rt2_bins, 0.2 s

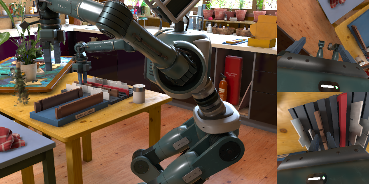R 519 -549 58, -1 0 -100, -57 -82 1, 26. L 482 196 330, 0 0 -100, 0 -100 0, 110. Base. Camera 184 1298 564, 0 -96 -29, -100 0 0

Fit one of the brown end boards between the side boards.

0 128 128 123 128 128 128 194 128 128 128 128 128 128 0 128 128 128
